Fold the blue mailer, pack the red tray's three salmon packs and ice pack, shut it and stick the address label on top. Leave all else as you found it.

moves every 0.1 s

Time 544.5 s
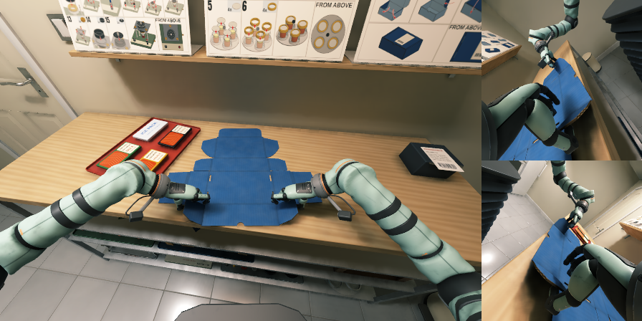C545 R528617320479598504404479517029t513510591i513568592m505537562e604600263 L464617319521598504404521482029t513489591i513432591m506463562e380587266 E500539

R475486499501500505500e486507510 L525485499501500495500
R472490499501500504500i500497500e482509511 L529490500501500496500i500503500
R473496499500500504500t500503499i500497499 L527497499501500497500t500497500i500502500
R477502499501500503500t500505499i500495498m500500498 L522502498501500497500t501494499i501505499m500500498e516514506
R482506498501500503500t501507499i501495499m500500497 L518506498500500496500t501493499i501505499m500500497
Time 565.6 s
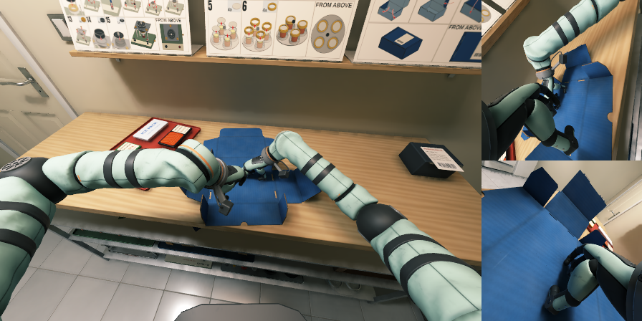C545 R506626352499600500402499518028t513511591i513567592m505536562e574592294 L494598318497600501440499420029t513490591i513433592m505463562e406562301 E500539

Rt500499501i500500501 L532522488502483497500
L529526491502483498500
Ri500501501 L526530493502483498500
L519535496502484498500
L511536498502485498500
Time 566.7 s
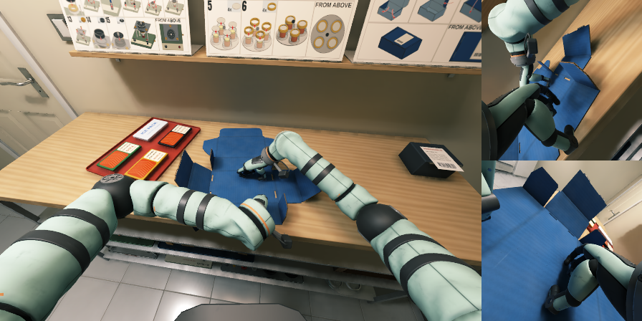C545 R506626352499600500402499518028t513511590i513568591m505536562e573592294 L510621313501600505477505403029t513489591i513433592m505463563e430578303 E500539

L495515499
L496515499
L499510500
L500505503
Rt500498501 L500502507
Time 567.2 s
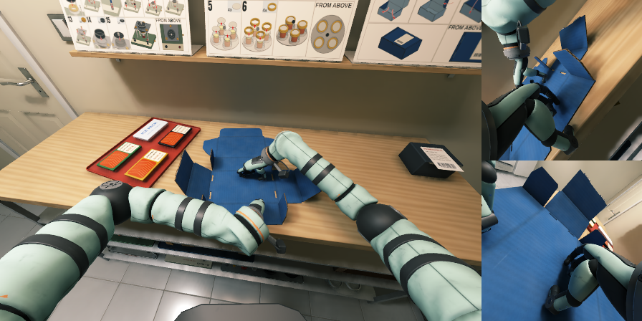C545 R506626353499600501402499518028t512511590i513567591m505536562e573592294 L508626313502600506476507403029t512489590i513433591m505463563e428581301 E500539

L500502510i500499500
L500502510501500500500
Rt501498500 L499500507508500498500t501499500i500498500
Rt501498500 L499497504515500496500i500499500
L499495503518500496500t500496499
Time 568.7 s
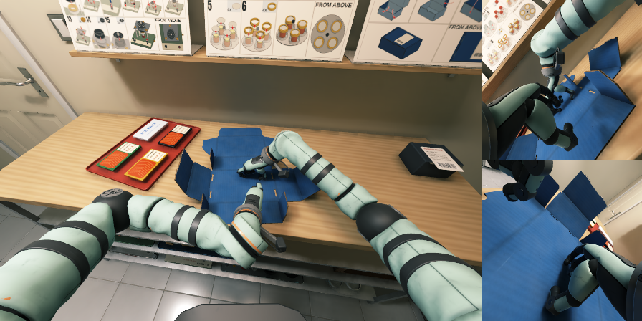C545 R506626353500600501402500518029t512511591i513567591m505536562e573591294 L507613321507592538485538409023t513486591i514438591m505463562e428585298 E500539

L499495512486495502500t501494500i501505500e504493504
L499497511486495502500t500496500i500502499e505493504
L499499509487495501500t500497499i501506498m500500498e505495503
Rt506498500 L498500508489495501500t500498500i500505500m501500500
L498499508490495501500t501495500m500500501
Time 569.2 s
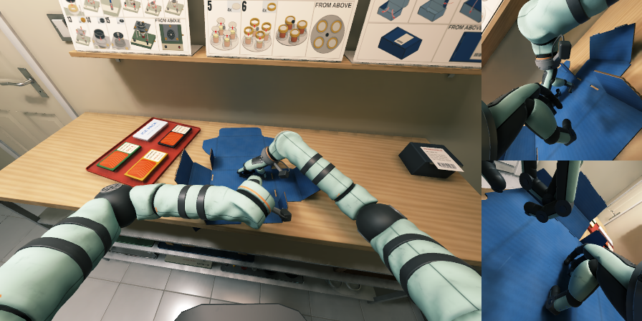C545 R506626353499600501402499518028t512511590i513568591m505536562e573591294 L506612326501599514493514401013t514480590i515445591m505463561e430583300 E500539

L499499507490496500500t501497500i500504501m500500501
Rt506498500 L499500504492497500500t501497500i501505500
L499500502495498500500t500497500
Rt506498500 L500499500498498500500t500497500i501505500
L500499499t500496500i500505500
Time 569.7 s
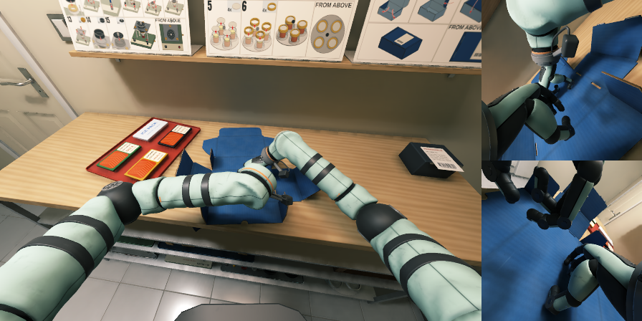C545 R506626352500600501402499517028t512511590i513568591m505536562e573591294 L506613328501600501499501400005t515475591i516451591m505463562e432581301 E500539

Rt506498500 L499500499500499500500i500505500
L499500499499498500500t500497500i500505500
Rt506498500 Lt500496500
Lt500496500
Rt506498500 Lt500495500
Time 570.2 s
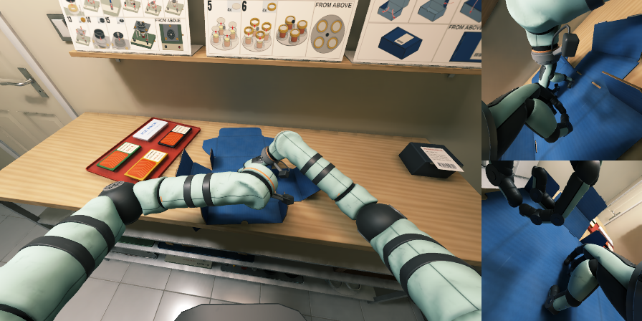C545 R506626352500600500402499517028t513511590i513568591m505536562e573591294 L506613328500600500501500400000t515470591i516457592m505463562e432582301 E500539

Lt500495500
Lt500495499
Rt506498500 Lt500498498i500503498m500500499
Lt501498498i501503498m500500498
L499500500m500500497
Lm500500497
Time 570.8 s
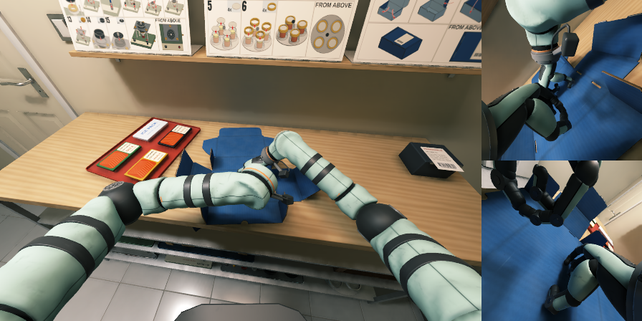C545 R506626352500600500402500517028t513511590i513568591m505536562e573591294 L506613328500600500501500400000t515467590i516458592m505463560e432582301 E500539

Lt500498499
L500499500m500500498
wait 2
L502492479502506500500t500500499i500500499
Rt505498500 L505490461503514500500t499509502i499489501m500500502
L505511466504516500500t497518502i498482501m500500504
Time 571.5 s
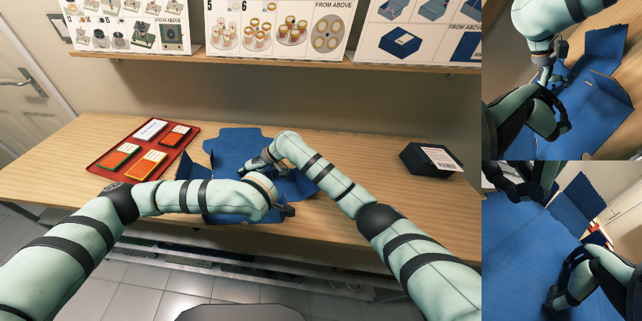C545 R506626352500600500402500517028t514511590i513568591m505536562e573591294 L507611320501600503491503400000t514469591i516455592m505463558e431582300 E500539

L504533480503515500500t498520500i497478500m500500504
L502526491502510499500t499514500i497484499m500500503
Rt504497500 L500508497t500507499
L500500499500501500500
Lt500501499
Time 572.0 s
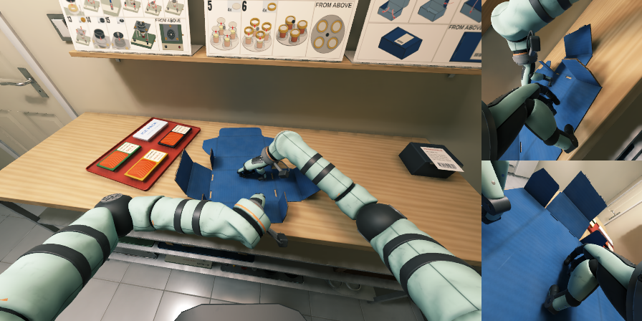C545 R506626353500600500402500518028t514511591i513568591m505536562e573591294 L508621315502600507476507403028t513488591i513432591m505464562e428588297 E500539

Rt503498500 L500501500
L500508499499499500500
Ri499501502 L501515498
L501514499
L500509500
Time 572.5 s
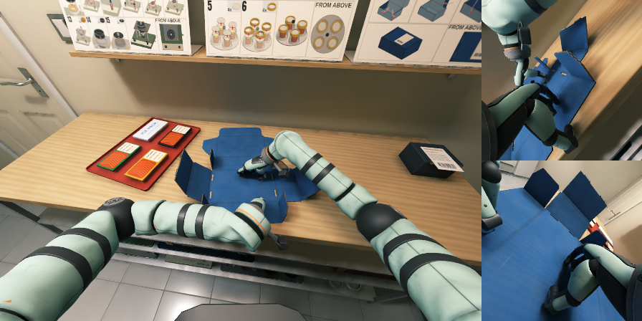C545 R506626353499600500402499518028t513511591i513567591m505536562e573591294 L509626314502600506477506403028t513489591i513432591m505464562e428590296 E500539

L499504504
Rt502498500 L499502507
L499502510
L499502510501500500500e498494504
L499500508507500499500t500499500
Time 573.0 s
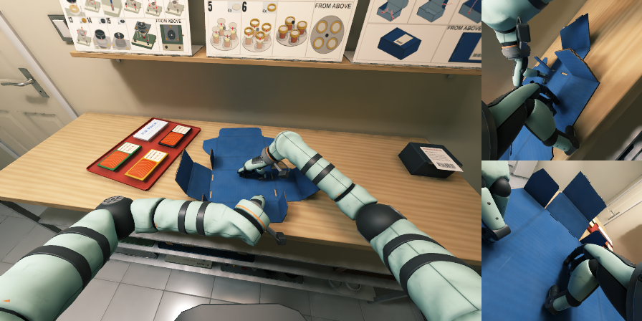C545 R506626353499600501402499518028t513511590i513568592m505536562e573592294 L509627317502600505477506403030t513491591i513432591m505464562e428589297 E500539

Ri499502501 L499497506515499497500
L499495504518499496500
L499494503519500496500t498495498
L499491502519500496500t497494498
L499488502518500496500t496493497
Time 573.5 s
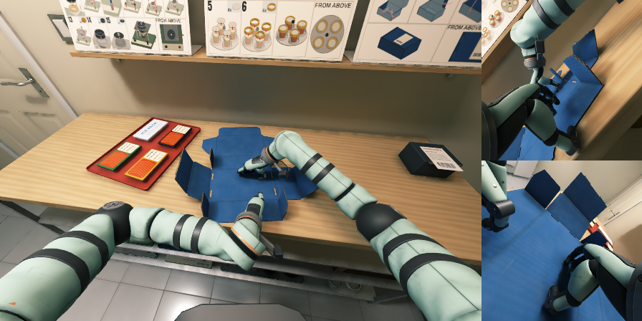C545 R506626353499600500402499518029t513511590i513568591m505536562e573591294 L509623319508593535479536409032t516492592i513432591m505464562e426592294 E500539

L498484504514498497500e500500500
Ri499500501 L498482507508496498500t497498499i500503500e502498501
Ri500500501 L499484506501496499500t500499500i500502499
L499486506496497501500t501496500i501506499m500500498
L499489507492497501500t502496500i501504500m499500500
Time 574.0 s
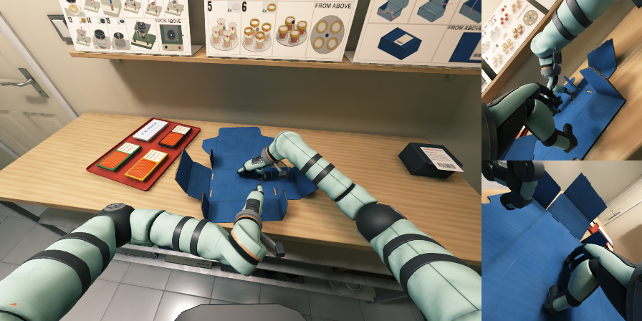C545 R506626353499600500402499518029t513511591i513568591m505536562e573592294 L508615322508589545485545412024t512486590i513435591m505463562e427593294 E500539

L498491508489496502500i500504501m500500501
L498493510487496502500t501498501i500504501m500500501
Ri500499500 L499495511486495502500t500496500i500505500e508497504
L499497510486495501500t500498500i501505500
L499498509487495501500t501497500i501505500
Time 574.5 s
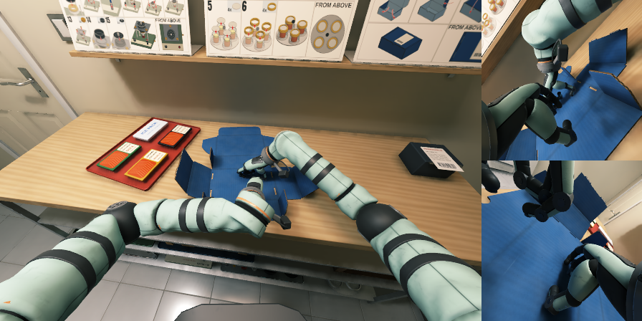C545 R506626353500600500402500518029t513511591i513568591m505536562e573591294 L507612326502598522491522403015t514481590i514442591m505464563e431592295 E500539

Rt501499500i500499501 L498499508488495501500t501497500i501504500
L498500508490496501500t501495500i501505500
L499500506491496501500t500497500i500504500
L499499505492496500500t500497500i500505500
Ri500498501 L499499503495497500500t500497500i500505500
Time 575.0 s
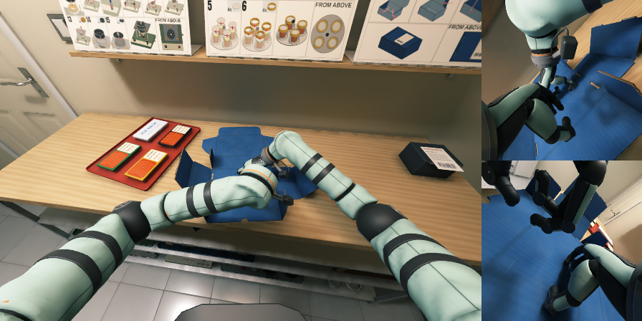C545 R506626352500600500402500518029t513511590i513568591m505536562e573591294 L506613329500600502499502400007t515476590i515449592m505464562e435592295 E500539

Lt500497500i500505500
Rt501500501 L500500499500499500500t500497500i501505500
L500500499499498500500t500497500i501505500
Rt501500500 L499500499t500496500i501504500
L499500500500499500500t500496500
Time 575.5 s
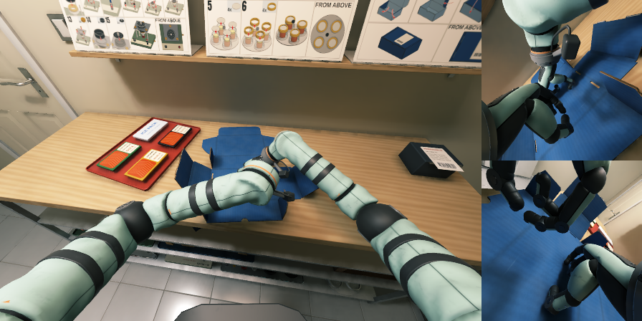C545 R506626352499600500402499518029t513511591i513568591m505536562e573591294 L507613329500600499502499400000t515472591i516456592m505464562e437592295 E500539

L499499500500499500500t500495500
Lt500495500
Ri500497500 Lt500495500
Lt500497499i500501499
L500498497500501500500t500499498i500503498
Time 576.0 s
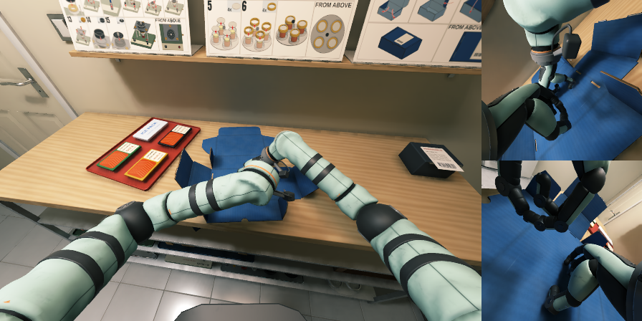C545 R506626352499600500402499518029t513511590i513568591m505536562e573591294 L506613329500600499503499400000t515466591i516457592m505464562e437592295 E500539

L502493480502507499500t500505501i500497500
L504491464503513499500t499514501i498484500e493505496
Ri500499501 L504512468503516500500t498519501i497477500e487507495
L504533481503516500500t498517499i497480499e481508493
L502526492502510500500
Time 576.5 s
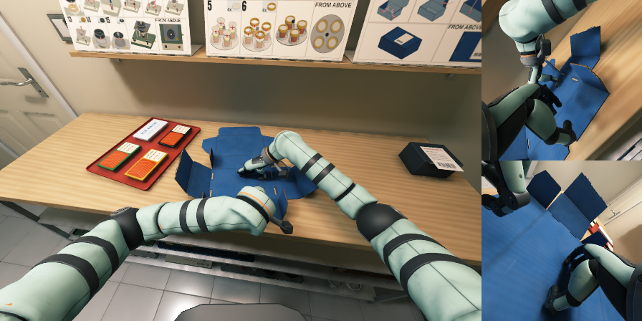C545 R506626353500600500402500518028t513511590i513567591m505536562e573591294 L508618317501600505481505402021t513484592i514436592m505464562e431595292 E500539

Rt501500501 L500509497t500505499
Ri500500501 Li500499500
hold
L500501500
Rt500499501 L500508500
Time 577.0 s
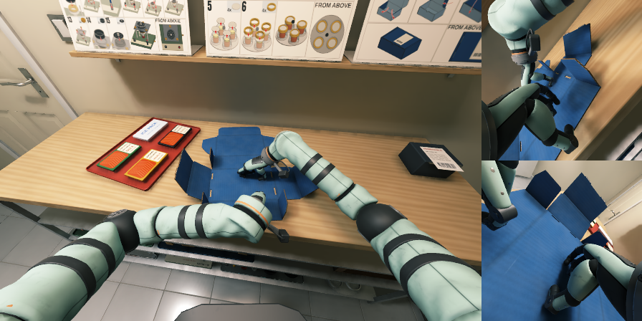C545 R506626353500600500402500518028t513511591i513567591m505536562e573591294 L509621316501600505478505403028t513489591i513432591m505464562e430596292 E500539

Rt499499501i500500501 L500515500500500499500
L500514500
Rt498499501 L499509501
L499504504
Rt498499501i500501501 L499502508
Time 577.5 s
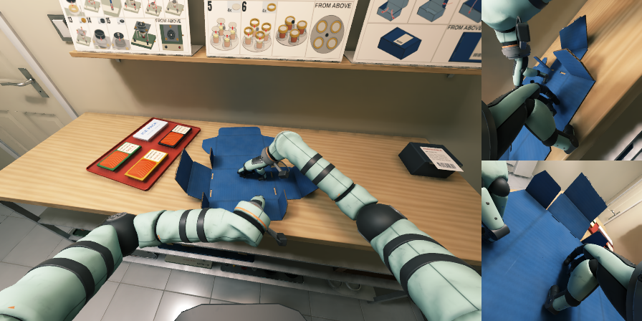C545 R506626353500600501402500518028t512511591i513567591m505536562e573592294 L509627317502600506478506403028t513489591i513433591m505464562e429597291 E500539

Rt499499500 L499502511
Rt499499500 L499502512502500500500
Rt498499500 L499500509508500499500
L498498505515499497500e493500499
Rt501499501 L498495503518499496500t498496499
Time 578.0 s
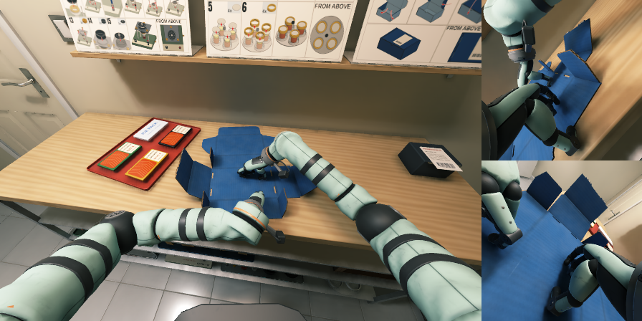C545 R506626353499600501402499518028t509511590i513567591m505536562e573592295 L509626321504599516478517404031t515492591i513433591m505464562e428596292 E500539

L499493502518500496500
Rt503499501i500501501 L499491501519500496500t497495499
Rt502499501 L498488501518500496500t497495498
L498484504513498497500t496494498
Rt503499501i500501501 L498482507508496498500t497498499i500503500
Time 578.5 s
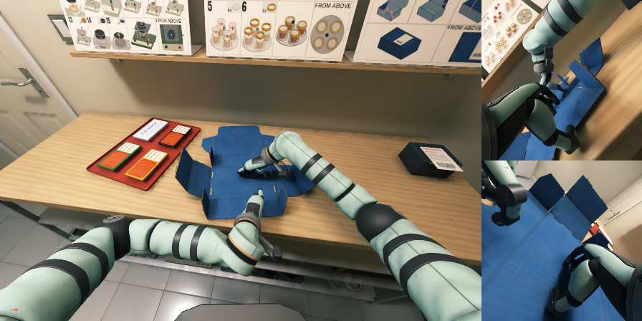C545 R506626353499600501402499518028t509512590i513568591m505536562e573592294 L509620322510589545482546413027t513488590i513433591m505464562e426598290 E500539

L498484507501496500500t500498500e505498502
L498487506496496501500t502496500i501506499m500500498
Rt503498501 L499489507492497501500t502496500i501504500m500499500
Ri499501502 L499491508489497502500t501497500i501505500m500500501
L498493509487496502500t500498500m500500501
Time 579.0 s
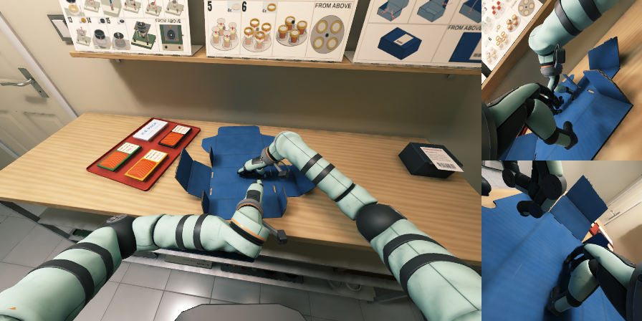C545 R506626353499600501402499518028t509512591i513568591m505536562e573592294 L508614325505593537487538408020t514484590i514439591m505463562e429598290 E500539

L498494510486495501500t500496500i500505500
Rt504498501 L498496510486495501500t500498500e513500502
L499498509487495501500t500497500i500504500e513499502
L499499508489495501500t501497500i501504500e512498502
L498500507490495501500t501494500i500505500e508494505
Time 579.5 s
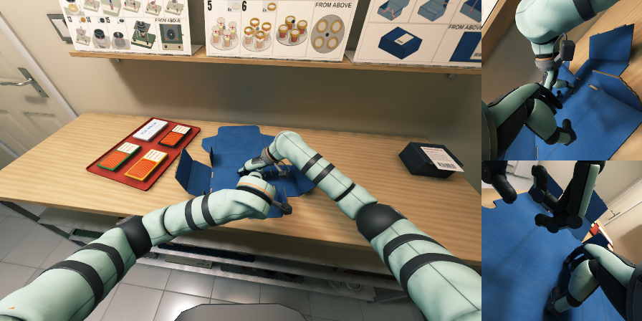C545 R506626352499600501402499518028t509511591i513567591m505536562e573592294 L507612330501599513496513401013t514480590i515445591m505463562e436599290 E500539

Ri499502501 L499500506491496500500t501496500e505491507
L499499505492497500500t500497500i500505500e503491507
Rt505498501 L499499502495498500500t500498500i500505500e501492506
L499499500498498500500t500497500i500505500e499493505
Ri499503502 L499500500499498500500t500497500i500505500e498494505
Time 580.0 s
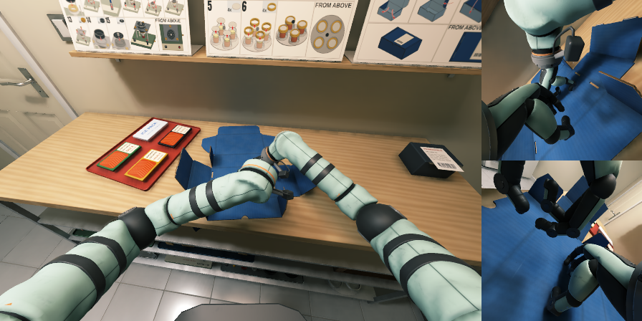C545 R506626352499600501402499518028t509511591i513567591m505536562e573592294 L507613331500600501501501400004t514474591i515452592m505463562e438595293 E500539

Lt500497500i500505500e498494505
L500499499499499500500t500496500i501505500
L500499499499498500500t500496500
Lt500496500
Rt506498501 Lt500495500
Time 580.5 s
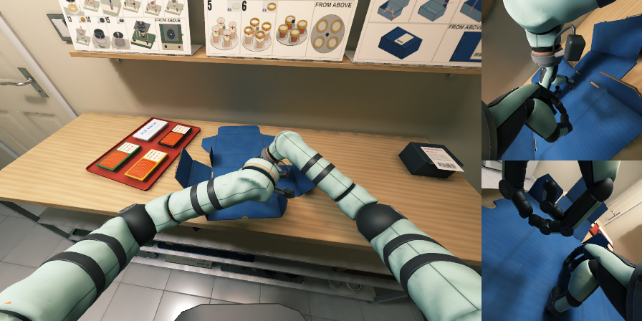C545 R506626352499600501402499518028t510511591i513567591m505536562e573592294 L507613331500600500504500400000t515469591i516458592m505463562e438593294 E500539

Lt500495500
Lt500495499
L499498500500501500500t500500499i500501499
L498491499501507502500t500504499i499497499
L497484498502514504500t500510501i498489500
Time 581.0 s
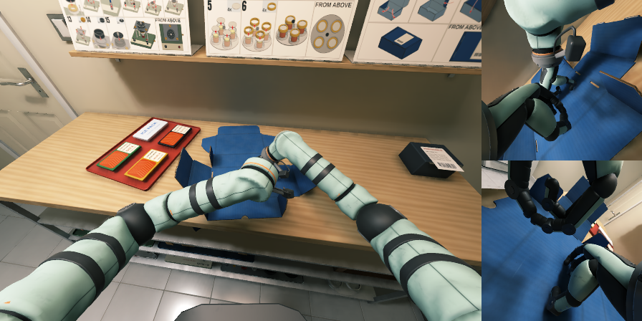C545 R506626352499600501402499517028t510511591i513567591m505536562e573591294 L506612331499600500500500400000t514468591i516456592m505463562e437592295 E500539

L495482497502517504500t500514500i498483500
L492483496502517504500
Ri499504501 L490485495502517504500
L488486495501518505500
L487487494501517505500
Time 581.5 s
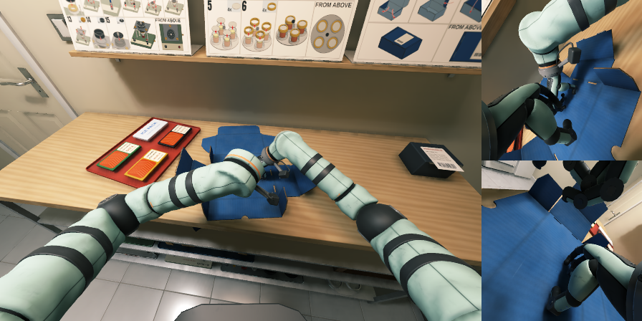C545 R506626352499600501402499517028t510512591i513568591m505536562e573592294 L502603329491599506466503406017t514481591i514440592m505463562e428587297 E500539

L486489494502517504500
Ri499503502 L485491493502517504500
L484492493501517504500
L484494493501517505500
Rt506497502 L484496493501517505500
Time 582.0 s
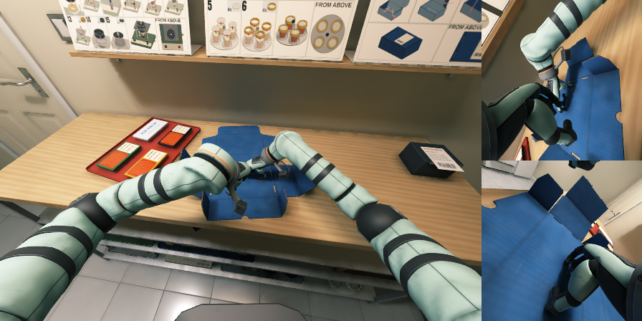C545 R506626352499600501402499518028t510511591i513568591m505536562e573591294 L493599325486598514437502422017t514481591i514440592m505463562e417585296 E500539

L483496493502517504500
L483498493502517504500
L483500494501516505500
L483501494501517505500
L483502494502517504500
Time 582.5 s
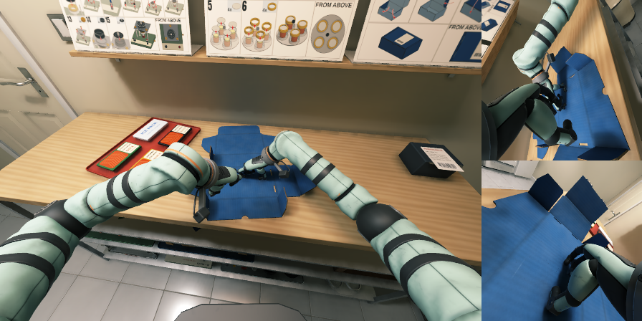C545 R506626352499600501402499518028t511511591i513568591m505536562e573591294 L484598322484596522416498447017t514481591i514440592m505463562e404585291 E500539

L483504494502517504500
L483505496501517505500
Rt505497501 L483508497501516505500
L480518497501512504500
L477525498501508502500e483517472
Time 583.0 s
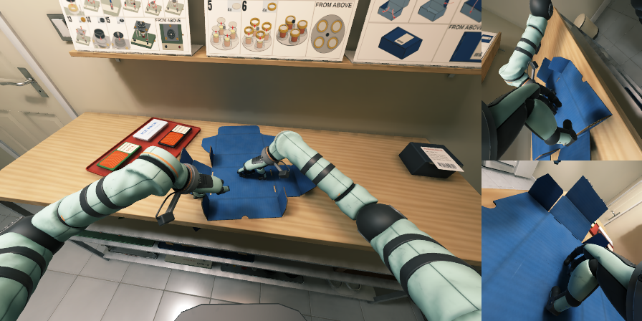C545 R506626352499600501402499518028t511511591i513567591m505536562e573591294 L474604320484594530404492474017t514481591i514440592m505463562e394587282 E500539

L484523499500504501500e491517478
L495517500e499513488
Rt504498501 L501515500
Ri499505501 L501514500
L501508500
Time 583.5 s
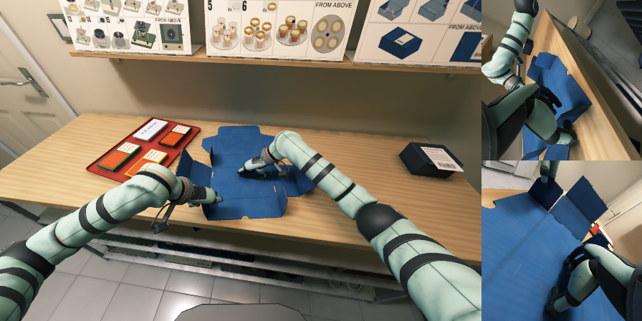C545 R506626353499600501402499518028t511511591i513567591m505536562e573591294 L470614320485594531403492477017t514481591i514440592m505463562e392594274 E500539

hold
hold
Lt500497500i500503500
Lt500495500i500505500
Li500505500
Ri499503502 Li501505500
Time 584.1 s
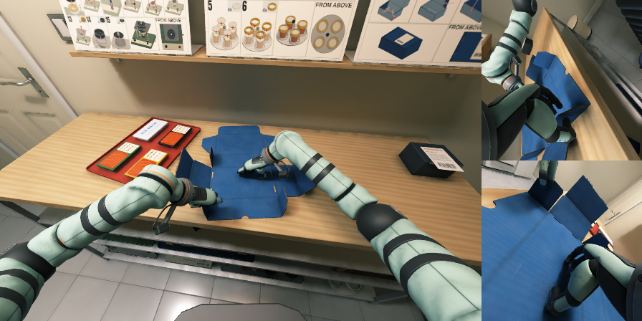C545 R506626353500600501402500518029t511511591i513568591m505536562e573591294 L470615320485594531403492477011t514478591i514444592m505463562e392594274 E500539

Li501505500
Lt501498500i501505500
Lt500498500i500505500
Lt500497500i500505500
Lt500497500i501505500
